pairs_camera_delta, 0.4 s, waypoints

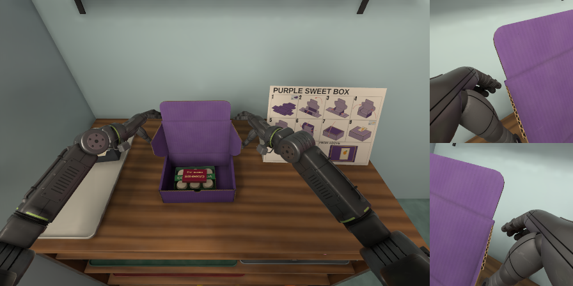R 81 -37 666, -56 26 78, -18 -96 20, 81, tips 12 -11 103, 17 88 105, 4 89 106, -10 90 102, -24 88 86. L -188 -42 671, 57 28 77, -21 96 -20, 81, tips 12 10 103, 17 -88 105, 3 -90 105, -10 -90 102, -24 -88 86. Base. Camera 1498, 0 -69 -72

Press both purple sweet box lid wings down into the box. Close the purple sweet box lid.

R: position x=-28 y=+1 z=-3 rotation rx=-1.6 ry=-4.9 rz=-1.2 thumb thumb_x=+0 thumb_y=+1 thumb_z=+0 index index_x=+0 index_y=+2 index_z=+0 middle middle_x=+0 middle_y=-1 middle_z=+0 ring ring_x=+0 ring_y=+0 ring_z=+0 little little_x=+0 little_y=+0 little_z=+0 | L: position x=+29 y=+3 z=-4 rotation rx=-2.0 ry=+5.3 rz=+1.3 thumb thumb_x=+1 thumb_y=+0 thumb_z=+0 index index_x=+0 index_y=-1 index_z=+0 middle middle_x=+0 middle_y=+0 middle_z=+0 ring ring_x=+0 ring_y=+0 ring_z=+0 little little_x=+0 little_y=+0 little_z=+0 | base forward=+0 left=+0 turn_left=+0.0
